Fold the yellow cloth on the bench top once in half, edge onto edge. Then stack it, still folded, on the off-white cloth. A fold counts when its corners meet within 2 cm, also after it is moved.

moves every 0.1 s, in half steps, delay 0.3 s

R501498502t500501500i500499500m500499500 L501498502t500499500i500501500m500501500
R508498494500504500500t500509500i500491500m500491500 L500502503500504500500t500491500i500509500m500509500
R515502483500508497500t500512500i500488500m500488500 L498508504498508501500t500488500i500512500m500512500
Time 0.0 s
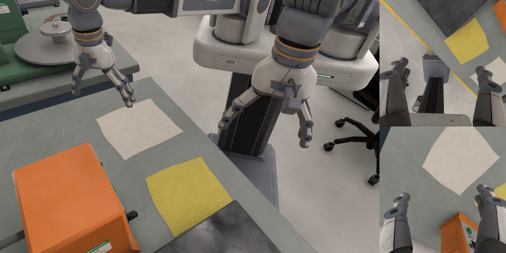C545 R450601378499600500598501482126t500425646i512574647m488574647e469544395 L539581333500600500402500519126t500575645i512426647m488426647e555526351

R529506462502516496500t500511499i500489499m500489499 L495520509497516502500t500489500i500511500m500511500
R543510441504526492500t500508499i500490499m500490499 L490532513495526504500t500492500i500511500m500511500
R554514427505534491500t500506500i500489500m500489500 L487540515494534505500t500493500i500511500m500511500
R557516420504538489500t500506500i500488500m500488500 L485544517492538506500t500494500i500511500m500511500
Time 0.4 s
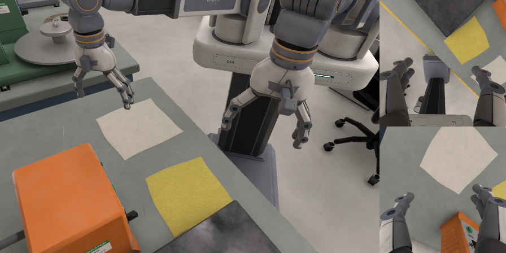C545 R452602374501600500597499476108t500437646i512562647m488562647e470545391 L539583333499600500403499524109t500564646i512438647m488438647e555528353

R560516417505538491500t500506500i500488500m500488500 L484548518492538506500t500494500i500511500m500511500
R561516416505538491500t500507500i500488500m500488500 L484548518491538505500t500494500i500511500m500511500
R561516416505538491500t500508500i500488500m500488500 L484548515491538505500t500493500i500511500m500511500
R560516417505540491500t500509500i500488500m500488500 L484546518488538504500t500492500i500511500m500511500
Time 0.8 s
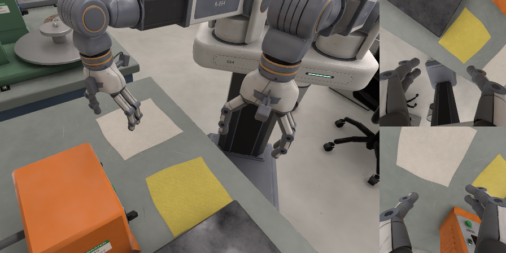C545 R465606356509600503586494450084t500445646i512546646m488546646e475548376 L535594337494600495414498551085t500555646i512452647m488452647e555536358

R560516417508540491500t500509500i500495500m500495500 L484546518488536504500t500491500i500511500m500511500
R561516416508538491500t500509500i500495500m500495500 L484546518488536504500t500491500i500505500m500505500
R558516419507536492500t500509500 L485544517488536504500t500491500i500504500m500504500
R556516423507536492500t500501500i500499500m500499500 L485544517488536504500t500490500
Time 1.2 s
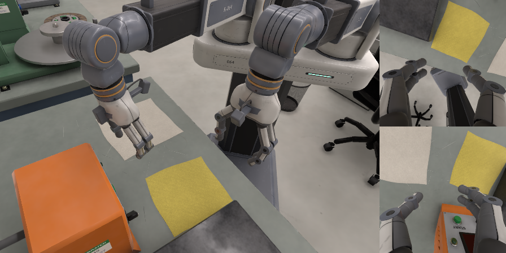C545 R476609341515599505571492430064t500454646i512535647m488535647e480551360 L531603340490599490428500569066t500547646i512464647m488464647e554545364

R546512439506530495500t500508499i500492499m500492499 L488534514490528503500t500497499i500505499m500505499
R534508456505522496500t500504500i500499500m500499500 L493524511491520502500t500488497i500512497m500512497
R520502477502512499500t500505500 L497512505494512502500t500495499i500503499m500503499
R508498491t500508499i500496499m500496499 L498504504t500499501i500497501m500497501
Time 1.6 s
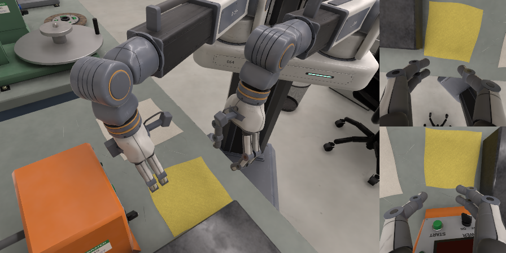C545 R487613325522597506552494415054t500461645i512532646m488532646e486555345 L528612342485598485446504584051t500536646i512468647m488468647e555553369

Rt500502500i500501500m500501500
Lt500502501i500496501m500496501
hold
R501498502
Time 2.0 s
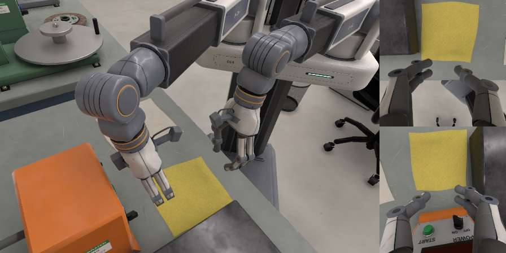C545 R490614322522597506547494412043t500469645i512529646m488529646e487555342 L527614343483597483451506587046t500533646i512470647m488470647e555555371

Rt500499500
R502496503 L504496502
hold
L502496503
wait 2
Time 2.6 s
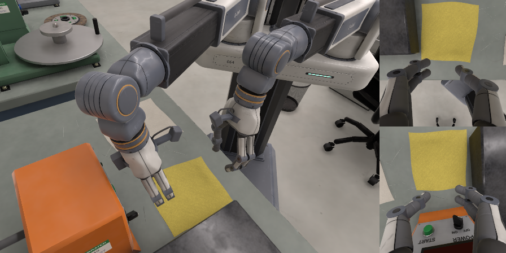C545 R490614322522597505547494412048t500467645i512532646m488532646e487555342 L528614343483597483450506587048t500533646i512468647m488468647e556555371

R501498502
R502504503 L499504498
R505514503 L496512498
R507530505 L489524496
R509544505 L485534494
R511554507 L484542492
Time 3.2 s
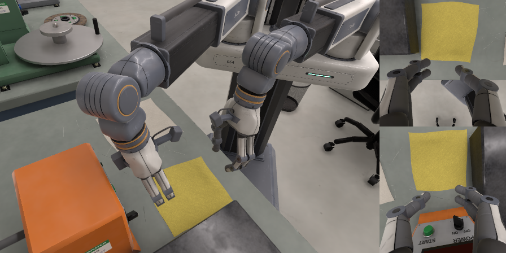C545 R490615322522597505547494412048t500467645i512532646m488532646e487556342 L527615343483597484450506587048t500533646i512468647m488468647e555556371

R511554507 L484542492
R509548508 L487540493
R508540507 L491534495
R505530503 L496528498
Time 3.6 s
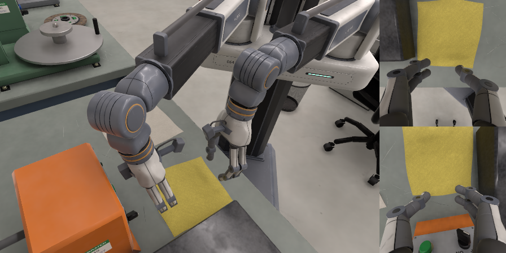C545 R492627324523597505547494412048t500467645i512532646m488532646e489565343 L523624341483597484450506587048t500533646i512468647m488468647e552562369

R501522502 L498520501
R500512500 L501512502
R501506502 L501506502
R501504502
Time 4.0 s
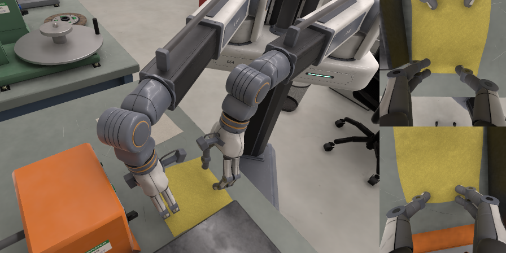C545 R493633324523597506547494412048t500467645i512532646m488532646e490571344 L522629340483597484450506587048t500533646i512468647m488468647e550567368

L501500502
hold
R501502502t500499501
hold
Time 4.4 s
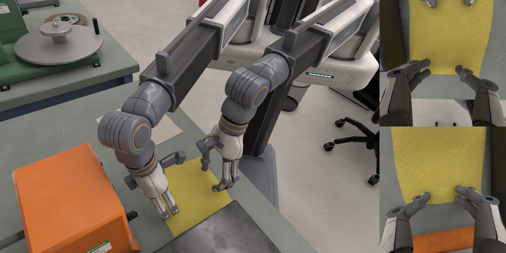C545 R493633324522597506547494412048t500467645i512532646m488532646e489572343 L522631341483597483450506587048t500533646i512468647m488468647e550568368

hold
L500502500
hold
L501502502
hold
Rt500498501
hold
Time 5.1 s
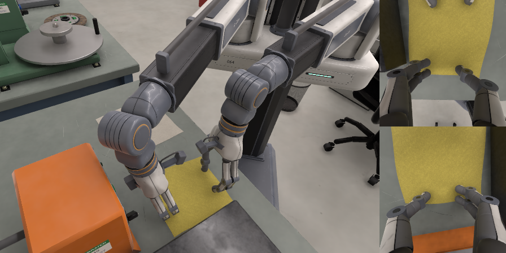C545 R493633324522597506547495412048t500467645i512532646m488532646e490572343 L522632340483597483450506587048t500533646i512468647m488468647e550569368

hold
L500502500
L500504500
hold
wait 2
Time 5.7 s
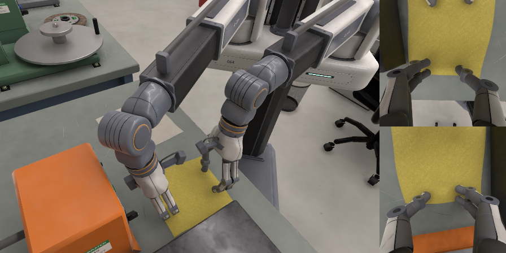C545 R493633324522597506547495412048t500467646i512532646m488532646e490572343 L522632340483597483450506587048t500533646i512468647m488468647e550570368

L501502502
Rt500497501 L501504502
L501504502
hold
hold
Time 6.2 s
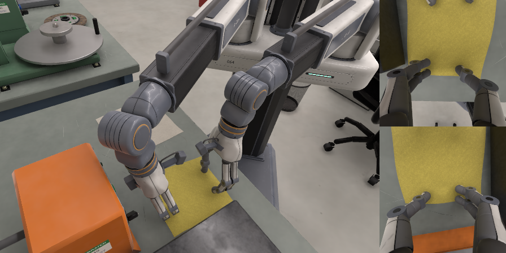C545 R493633324522597506548495412048t500467646i512532646m488532646e490572343 L522633340483597483450506587048t500533646i512468647m488468647e550570368

hold
L502500499
L502504499
Rt500497500
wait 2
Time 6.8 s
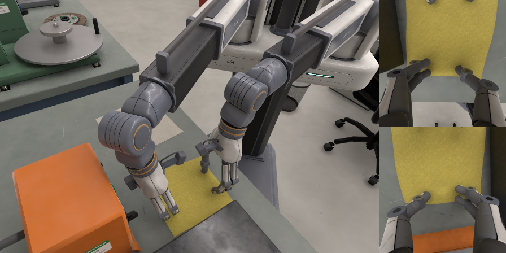C545 R493633324522597506548495412048t500467646i512532646m488532646e490572343 L522634340483597483450506587048t500533646i512468647m488468647e550571368

L500500503
L500504503
L501504502
hold
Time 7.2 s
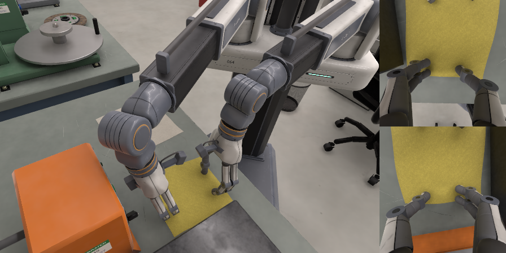C545 R493633324522597506547494412048t500467645i512532646m488532646e490572343 L522634340483597483450506587048t500533646i512468647m488468647e550571368

Lt500501500
hold
hold
Rt500507500i500492500m500492500 Lt500492500i500509500m500509500
Rt500511500i500488500m500488500 Lt500488500i500512500m500512500
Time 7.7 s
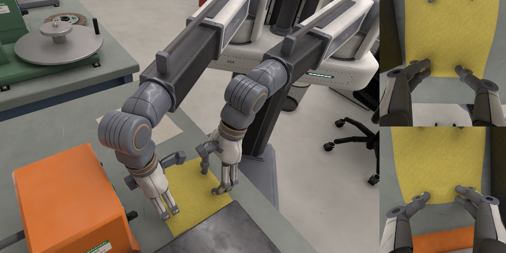C545 R493633324522597506547494412048t500467645i512532646m488532646e490572343 L522634340483597484450506587047t500533645i512468647m488468647e550572368

Rt500511500i500488500m500488500 Lt500488500i500512500m500512500
Rt500511500i500488500m500488500 Lt500488500i500513500m500513500
Rt500511500i500488500m500489500 Lt500489500i500511500m500511500
Rt500510500i500495500m500494500 Lt500494498i500505498m500506498
Rt500504500i500495500m500496500 Lt500483492i500514494m500515494
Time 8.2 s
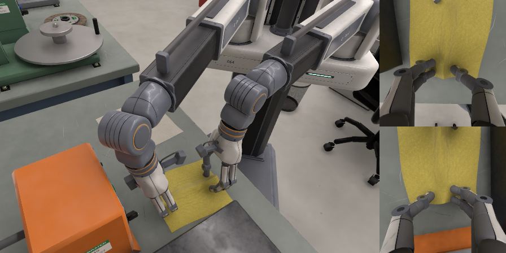C545 R493633324522597505548494412025t500478645i512519647m488520646e490572344 L522635340483597484450506587022t500520645i512482647m488480647e550572368

Rt500502500i500499500m500499501 Lt500475486i500521490m500522490
Rt500510496i500491497m500492498 Lt500477487i500520491m500520491
Rt500520490i500484493m500485494 Lt500486493i500512495m500513495
Rt500523488i500481491m500482492 Lt500487494i500510496m500511496
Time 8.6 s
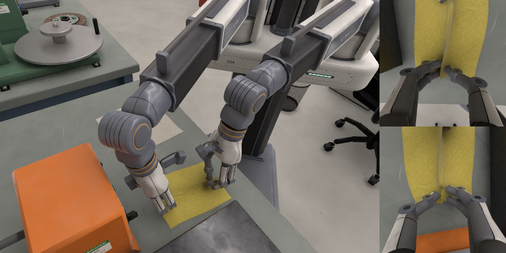C545 R493633324522597505548494412011t500486645i512512647m488514646e490572344 L522635340483597483450506587000t500507641i512493644m488492644e550572368

Rt500513493i500488495m500488495 L501498502i500511495m500512495
Rt500505498i500494498m500494498 Lt500486493i500512495m500513495
Rt500502500i500497499m500497500 Lt500487493i500511495m500512495
Rt500500501i500498500m500499500 Lt500489495i500510496m500511496
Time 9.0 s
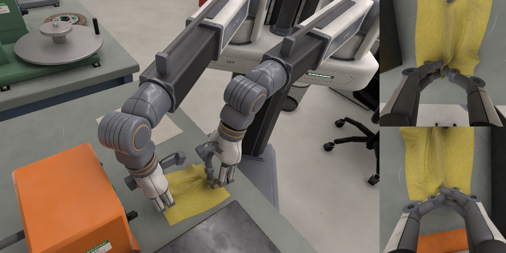C545 R493634324522597505547494412000t500499640i512502643m488504643e489572344 L522635340483597483450506587000t500507642i512494644m488492644e550572368

Rt500498502i500500501m500501501 L501498502t500490496i500508497m500509497
Rt500497502i500500501m500502501 Lt500491496m500508497
R501498502t500497502i500501501m500502502 Lt500492497i500507497
Rt500496502m500502502 Lt500495498i500505498m500505498
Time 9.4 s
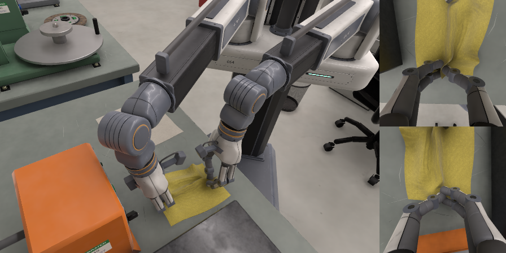C545 R492634324522597505547494412000t500497642i512503645m488505644e489572344 L522635340483597483450506587000t500507642i512494645m488493645e550572368

R501498502i500501501m500502502 Lt500498500i500502500m500503500
L500498500
R503498500i500501500m500503501 Lm500503499
Rt500498501i500501500 L500496500t500499500
Li500501500m500501500
R501496502t500498501m500502501 L501496502t500500501
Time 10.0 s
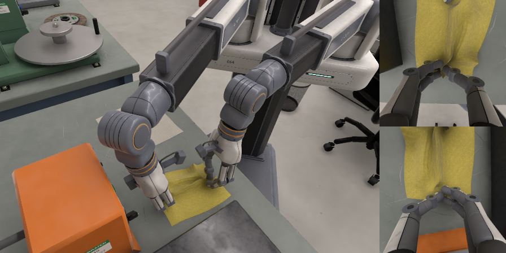C545 R493634324522597505547494412000t500493644i512505646m488506645e489572344 L522635340483597483450506587000t500508644i512493646m488493646e550572368

Lt500501500i500500501
Lt500501501
hold
Lm500500501
hold
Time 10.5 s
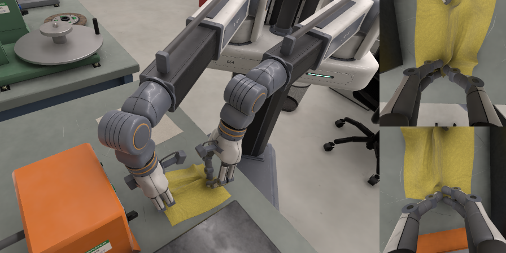C545 R493633324522597505547494412000t500492645i512506646m488508646e490572344 L522634340483597483450506587000t500509644i512493646m488493646e550571368

hold
Lm500501500
Lt500499500
Rt500499501i500501501m500502501
R501494502t500493501i500508501m500508501 Li500501500
R501488502499500498500t500483501i500519501m500518501
R501484502t500478500i500524500m500522500
R501480502t500483500
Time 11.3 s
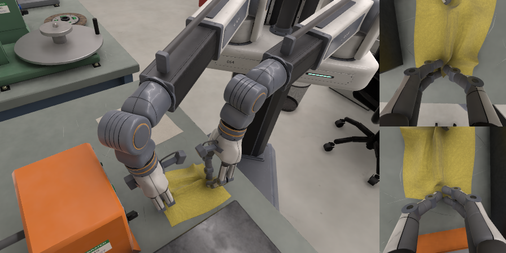C545 R493633324522597505547494412002t500489645i512508647m488510646e490572344 L522634340483597483450506587000t500509645i512493647m488493647e550571368

R502482503
R504486505i500505500
R505490506
R506492508
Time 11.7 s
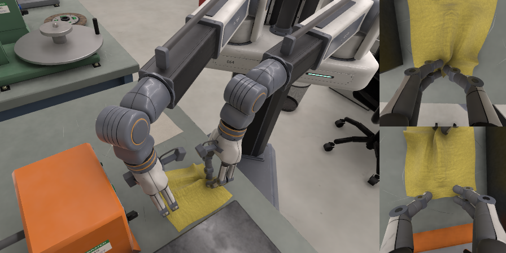C545 R493630324523597505547493412046t500468646i512531647m488531647e489569344 L522634340483597483450506587000t500509645i512493647m488493647e550571368

R505492509
R505494509
R505494506
R505494506
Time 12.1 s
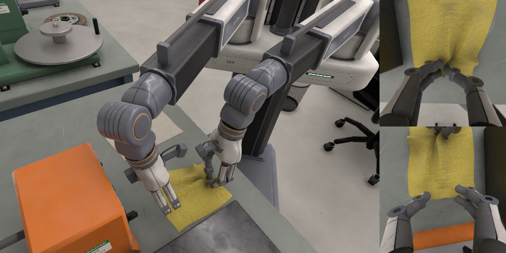C545 R493629325523597505547493412048t500467646i512532647m488532646e490568345 L522634340483597483450506587000t500509645i512493647m488493647e550571368

R505492506
R505492506
R504494505
R502496503
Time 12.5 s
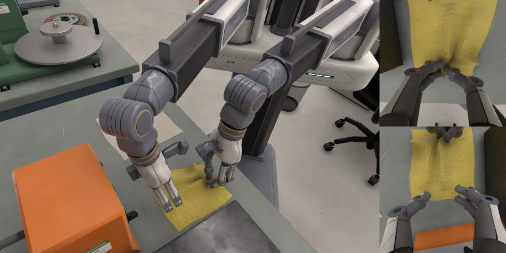C545 R494628327523597505547493412048t500467646i512532647m488532646e491567347 L522634340483597483450506587000t500509645i512493647m488493647e550571368

hold
R501496502
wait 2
R501498502
R503502500
R504508499
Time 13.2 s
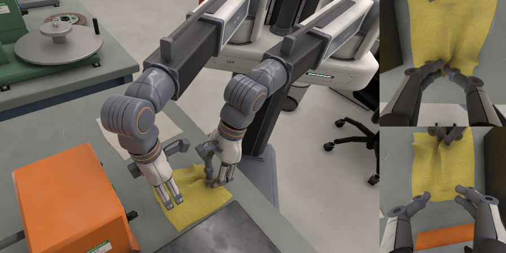C545 R495627327523597505547493412048t500467646i512532647m488532646e491567347 L522634340483597483450506587000t500509645i512493647m488493647e550571368

R506514498
R506520498
R504520499
R503518500497502500500
R503512500
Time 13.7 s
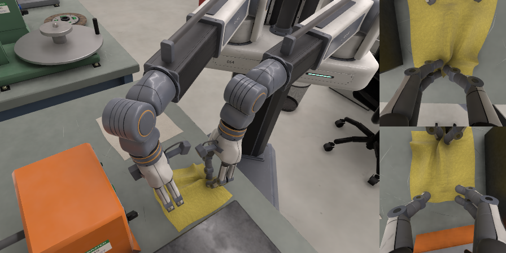C545 R495630327523597505547493412048t500467646i512532647m488532646e492570346 L522634340483597483450506587000t500509645i512493647m488493647e550571368

R501508502500500500500
Rt500499500
hold
hold
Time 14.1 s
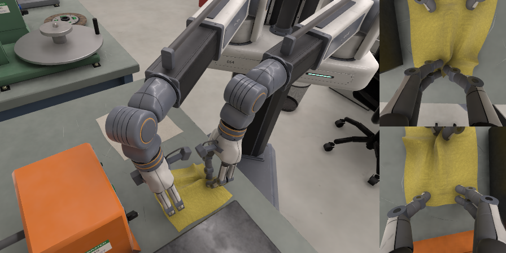C545 R496633326523597504547492412047t500468646i512532647m488532646e492572347 L522634340483597483450506587000t500509645i512493647m488493647e550571368

Rt500508500i500491500m500492500
Rt500511500i500487500m500488500
Rt500512500i500487500m500488500
Rt500512500i500487499m500488500
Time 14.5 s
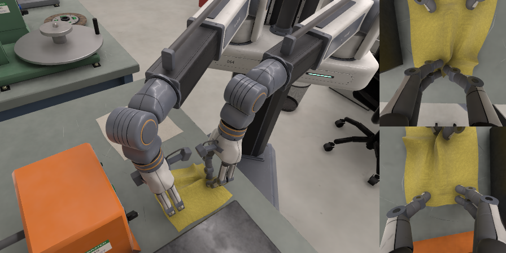C545 R495633326523597505547493412045t500468645i512530647m488530647e492572346 L522634340483597483450506587000t500509645i512493647m488493647e550571368

Rt500511500i500492499m500488500
Rt500507500i500494500m500495500
Rt500505500i500496500m500496500
Rt500505498i500496499m500497499
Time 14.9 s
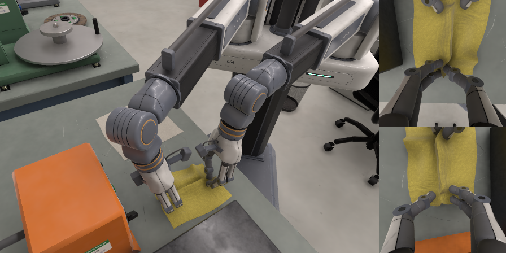C545 R496633326523597504547493412019t500481645i512516647m488518646e492572346 L522634340483597483450506587000t500509645i512493647m488493647e550571368

Rt500515493i500488495m500488496
Rt500523487i500482491m500481492
Rt500518491i500486494m500485494
Rt500514493i500489495m500488495
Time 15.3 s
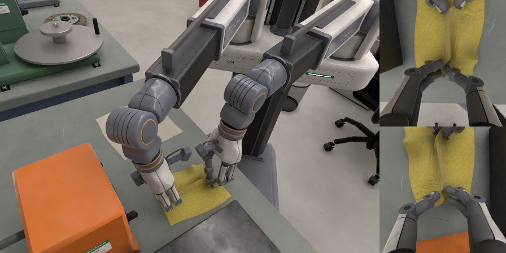C545 R496634326523597504547492412006t500489644i512511646m488512645e492572347 L522634340483597483450506587000t500509645i512493647m488493647e550571368

Rt500511494i500491496m500490496
Rt500510496i500492497m500492497
R501500502499500498500t500508497i500493498m500493498
Rt500507497i500494498m500494498
Rt500506497i500494498m500494498
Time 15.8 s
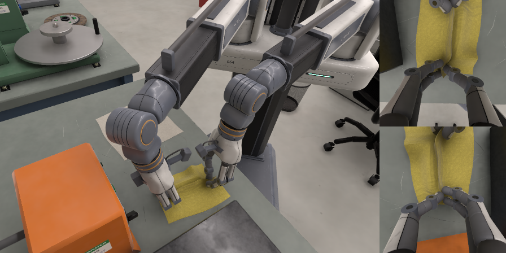C545 R496634326523597504547492412000t500494642i512507644m488507644e492572347 L522634340483597483450506587000t500509645i512493647m488493647e550571368

R502500503498500501500t500504498i500496498m500496499
Rt500503499i500497499m500497500
Rt500502500i500498500m500498500
Rt500501500m500499500
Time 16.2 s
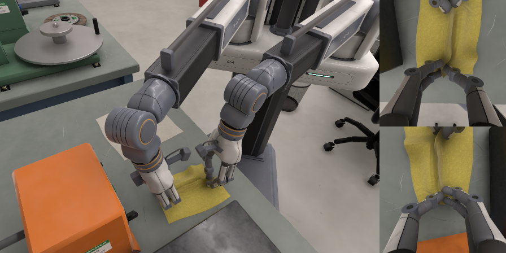C545 R496634326524597503547491412000t500493643i512507645m488507644e492572347 L522634340483597483450506587000t500509645i512493647m488493647e550571368

R500500503499502498500i500499500
Rt500500501m500500501
Rt500499501i500500501m500501501
R501498502
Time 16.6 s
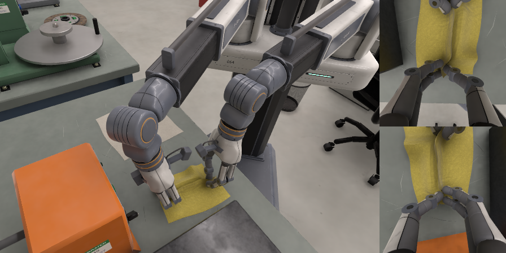C545 R496634326524597502547491412000t500493644i512508646m488507645e492572348 L522634340483597483450506587000t500509645i512493647m488493647e550571368

hold
hold
Rm500501501
Rt500499501
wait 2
R501498502500502500500t500502499i500498499m500499500 L501498502500496500500t500496499i500503499m500503499
R501498502503506500500t500506498i500495498m500496499 L501496502501492502500
R502498499504512502500t500507496i500494497m500495498 L501496502502488503500t500496498
R502496499507518502500t500507497 L503496500504482502500t500496498i500503498m500504498
